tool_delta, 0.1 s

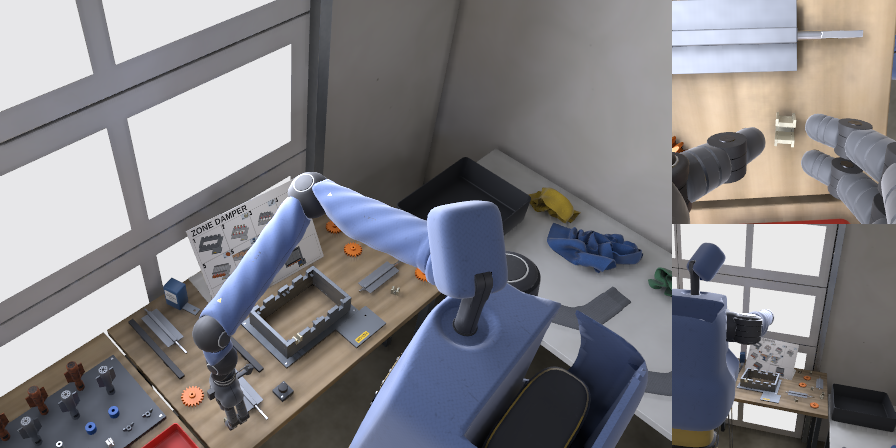R -202 1680 887, 0 100 0, 61 0 -80, 29, tips 0 -26 177, 15 25 178, -15 25 178. Base. Camera 1736, 4 72 69, 100 -5 0

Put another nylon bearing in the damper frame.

R499501519500500500490t500506500i500495500m500494500 B500500500
